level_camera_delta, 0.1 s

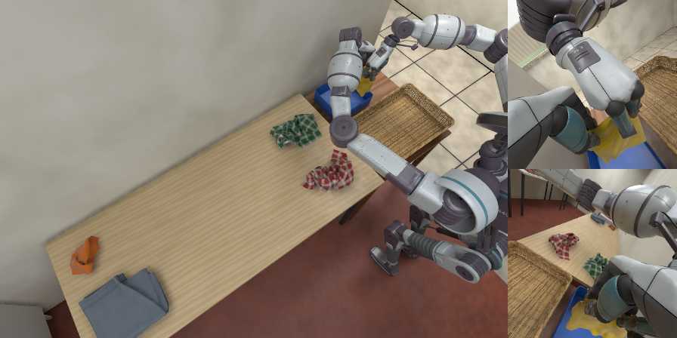R 544 1256 1109, 0 100 0, -83 0 -56, 0, tips 22 43 154, 31 63 155, 5 64 154. L 497 1253 1182, -1 100 0, -83 -1 -55, 0, tips 22 -43 154, 30 -63 155, 6 -63 154. Base. Camera 1500, -3 90 43, 100 4 0

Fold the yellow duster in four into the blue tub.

R500500500500500500500t504539482i497473487m502489494 L499501500t504460482i497526488m501510494 B500493500
